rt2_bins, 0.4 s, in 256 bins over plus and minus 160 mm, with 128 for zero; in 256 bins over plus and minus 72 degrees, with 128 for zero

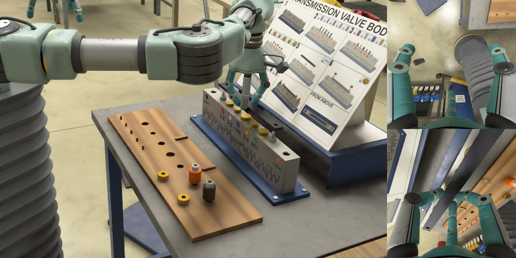R 522 -476 148, 1 -1 -100, -88 47 -2, 21, tips 0 -25 146, 12 10 143, -11 10 143. L 439 110 281, 0 0 -100, 0 -100 0, 142, tips 0 82 147, 71 -41 147, -71 -41 147. Base. Camera -411 -1007 644, 71 52 -48, 61 -79 4

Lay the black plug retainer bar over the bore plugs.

0 128 129 125 127 127 128 243 128 128 128 128 128 128 128 128 128 128 128 128 128 128 128 0 128 128 128 128 128 128 128 128 128 128 128 128
